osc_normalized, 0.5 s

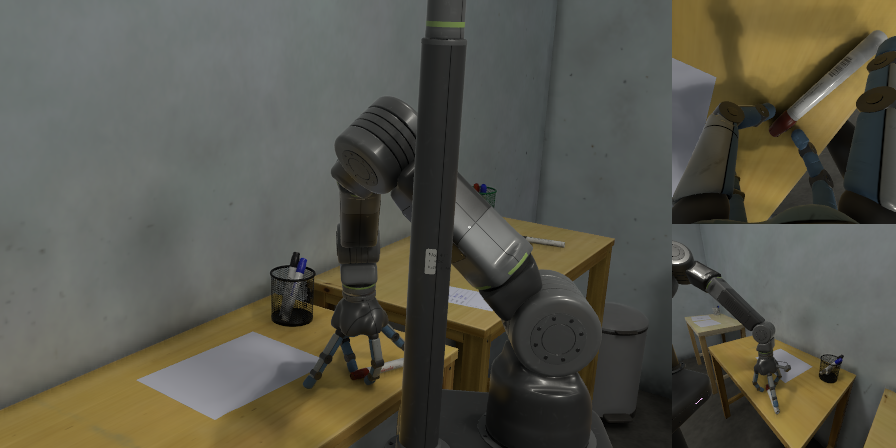R 329 271 766, 4 -5 -100, -78 -63 0, 34, tips 0 -25 147, 112 0 132, 0 25 147, -112 0 132. Camera -1017 188 1433, 96 10 -28, 11 -99 3

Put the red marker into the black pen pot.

[0.000, 0.000, 0.000, 0.000, 0.000, 0.000, 0.80, 0.000, 0.068, 0.000, -0.007, 0.000, 0.006, 0.000, -0.063, 0.001, 0.007, 0.000, 0.006]
